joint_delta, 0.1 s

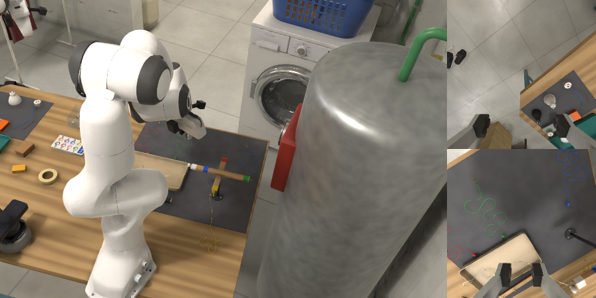R joints 31 0 -31 150 -22 29 -137, 499 -369 153, 5 -17 -98, -41 -90 14, 25. L joints -64 67 84 97 -68 79 -189, 722 419 227, 6 -2 -100, -62 -79 -2, 80. Camera -525 -775 1218, 68 17 -72, 32 -95 7

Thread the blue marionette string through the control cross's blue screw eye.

R481518488445467539624500
